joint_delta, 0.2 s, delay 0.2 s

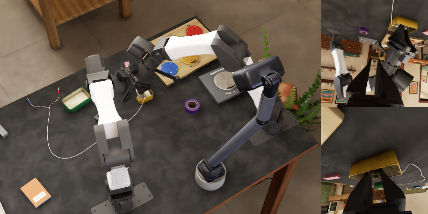R joints 40 36 84 33 76 -28, 430 31 18, 20 47 -86, -94 34 -3, 21. L joints 16 -11 114 49 39 -58, 319 115 171, 8 -83 -55, 100 7 4, 15. Camera -672 563 1595, 51 -29 -81, -49 -87 0

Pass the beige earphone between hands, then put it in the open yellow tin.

R501503501497501500496
